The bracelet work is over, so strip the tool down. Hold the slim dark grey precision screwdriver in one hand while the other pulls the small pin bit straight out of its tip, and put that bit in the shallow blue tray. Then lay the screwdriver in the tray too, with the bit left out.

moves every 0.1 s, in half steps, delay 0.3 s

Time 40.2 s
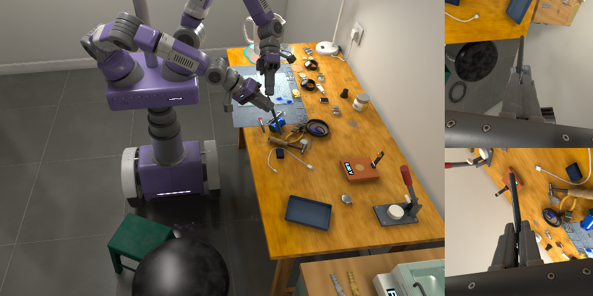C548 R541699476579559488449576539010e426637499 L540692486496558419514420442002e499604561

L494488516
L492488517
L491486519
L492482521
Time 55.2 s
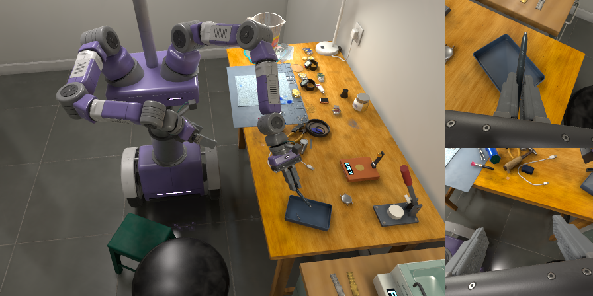C548 R486716458565571526550485415094e378682471 L562738416538572442413506451010e526654510

L526510484499482507500
L516504491500488504500
L506502495
hold
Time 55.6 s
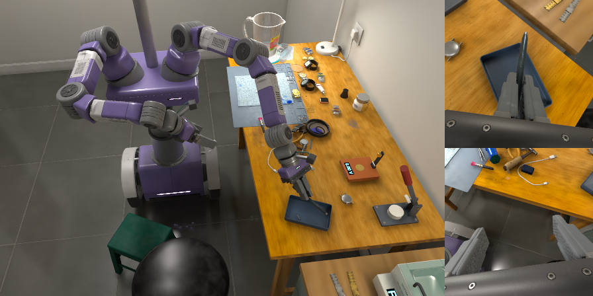C548 R486716458565571526550485415094e378682471 L570741410543575450424501435010e524665504

hold
hold
L500506500
L500516500
L500530500
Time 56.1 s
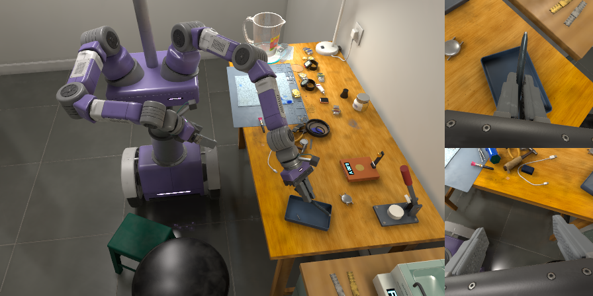C548 R486716458565571526550485415094e378682471 L570742410544575451426500433010e523667503

L500540500
L498546501
L500542500
L500534500
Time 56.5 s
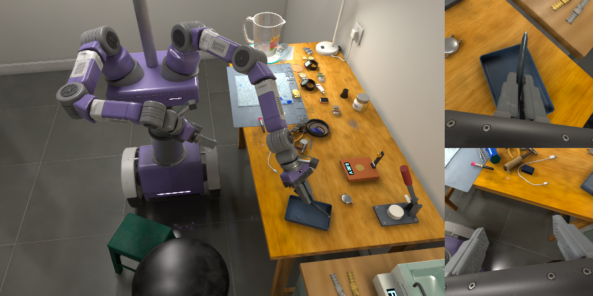C548 R486716458565571526550485415094e378682471 L571746410544575451426500433010e523671502

L500528500
L500522500
L500520500
L500514500
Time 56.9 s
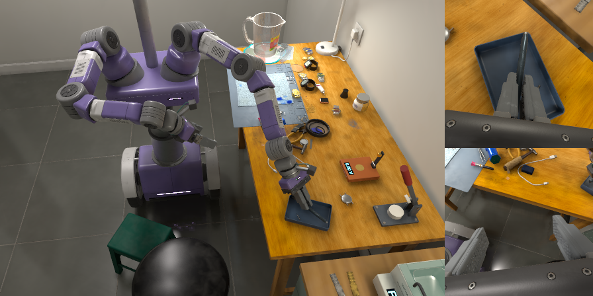C548 R486716458565571526550485415094e378682471 L570755410544575451426500433010e522677501

L500510500
hold
hold
hold
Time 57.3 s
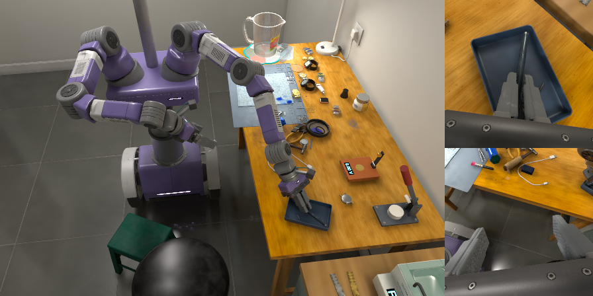C548 R486716458565571526550485415094e378682471 L570759410544575451426500433010e521679500

L500498500500498500511
hold
L500500500500500500500
hold
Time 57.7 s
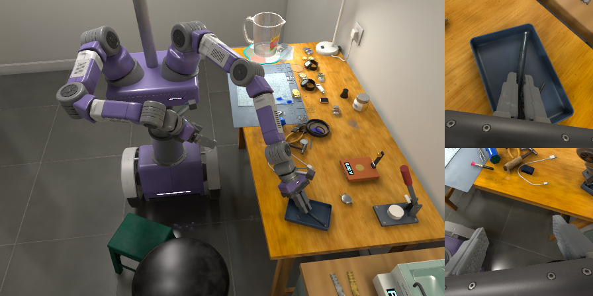C548 R486716458565571526550485415094e378682471 L570759410544575452426500433010e521680500

hold
hold
L500496500
L500488500
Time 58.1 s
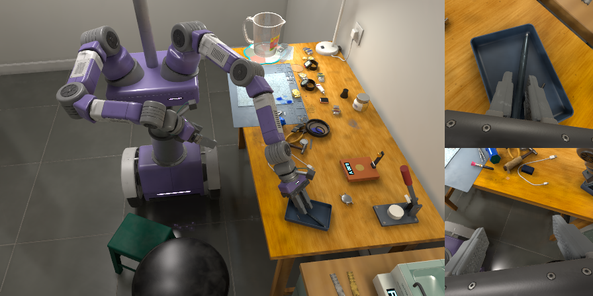C548 R486716458565571526550485415094e378682471 L570759410544575452426500433021e521680500

L498474501
L496458502
L494440505
L490426511
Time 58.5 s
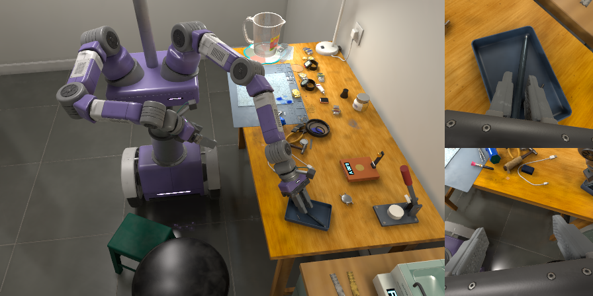C548 R486716458565571526550485415094e378682471 L570756410544575451426500433021e522677501

L485418516500500500536
L483416516
L485428516500500500540
L490450511500500500540
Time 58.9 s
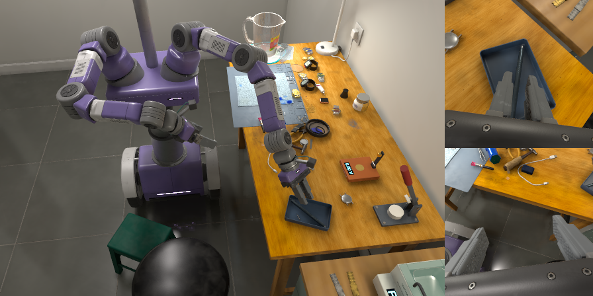C548 R486716458565571526550485415094e378682471 L568741412544575451426500433021e523662504

L494472507501500502540
L499490503501500502540
L500498500500500500537
hold
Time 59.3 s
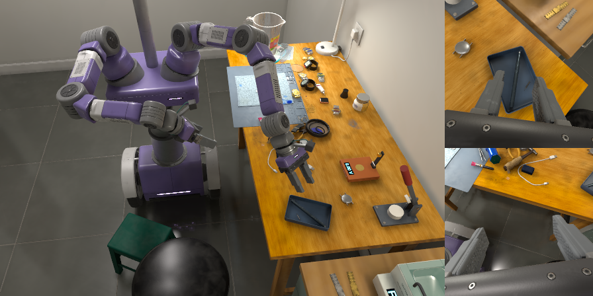C548 R486716458565571526550485415094e378682471 L566729414544575451426500433057e523652508

hold
hold
hold
hold
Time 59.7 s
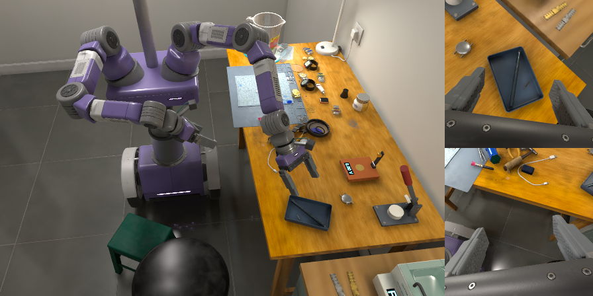C548 R486716458565571526550485415094e378682471 L566729414544575451426500433094e523652508

hold
hold
hold
hold
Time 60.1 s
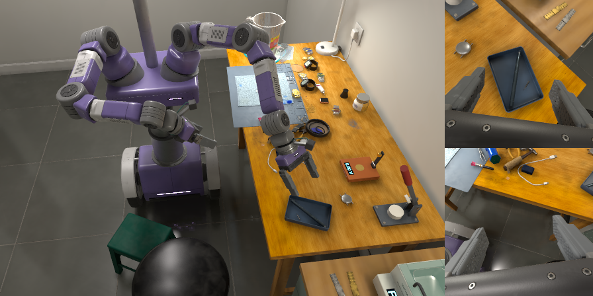C548 R486716458565571526550485415094e378682471 L566729414544575451426500433094e523652508

hold
hold
hold
hold
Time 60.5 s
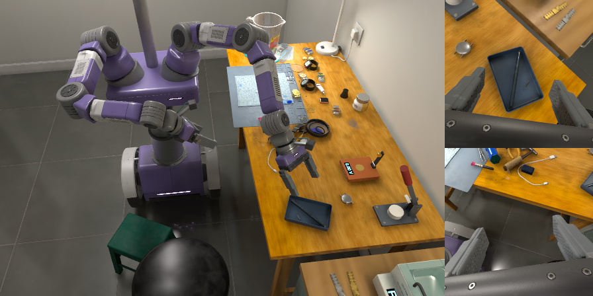C548 R486716458565571526550485415094e378682471 L566729414544575451426500433094e523652508

done
